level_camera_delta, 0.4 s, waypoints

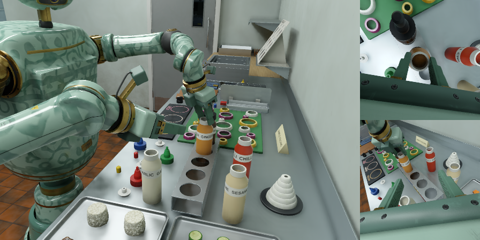R -23 243 543, 64 41 65, 71 0 -70, 72. L 91 335 797, 30 93 20, 57 -1 -82, 37. Base. Camera 1387, 1 39 92, 100 -2 0

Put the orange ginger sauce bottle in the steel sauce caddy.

R500500500 L499513500500500500496 B500500500
